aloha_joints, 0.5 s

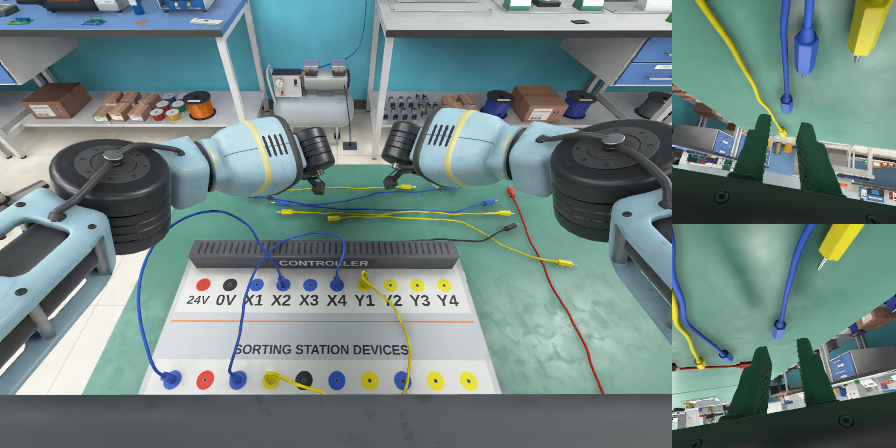R joints 109 10 -121 52 -117 82 -62, 681 -267 892, 31 -66 -68, 91 42 0, 24. L joints 104 2 -112 49 -122 93 -57, 653 186 893, 26 69 -68, -93 36 0, 24. Torso joints 452. Base. Head 0 51. Camera 163 0 1361, 63 0 -78, 0 -100 0
[1.823, 0.026, -1.954, 0.851, -2.124, 1.625, -0.997, 0.22, 1.896, 0.169, -2.111, 0.906, -2.045, 1.426, -1.084, 0.22, 0.452, 0.000, 0.000, 0.000, -0.001, 0.891]

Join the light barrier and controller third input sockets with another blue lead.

[1.812, 0.042, -1.965, 0.858, -2.139, 1.590, -1.008, 0.22, 1.871, 0.159, -2.118, 0.856, -2.047, 1.405, -1.110, 0.22, 0.452, 0.000, 0.000, 0.000, -0.001, 0.891]
